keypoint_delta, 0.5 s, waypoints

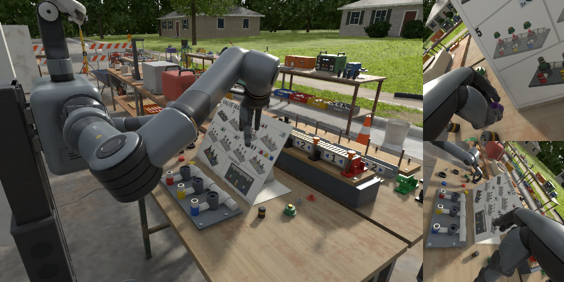R 100 276 700, 0 100 0, 6 0 100, 96, tips 17 -13 122, 29 106 123, 6 107 125, -18 107 121. L -113 569 1359, 0 100 0, -69 0 -72, 11, tips 17 -32 123, 25 -60 124, 6 -60 124, -13 -41 61. Base. Camera 665, 0 39 92, 100 0 0

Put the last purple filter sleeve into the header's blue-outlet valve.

R500500500t500500500i500500500m500500500r500500500 L502481376503499512494499487t500493499i500503499m500504499r500498497 B500500500
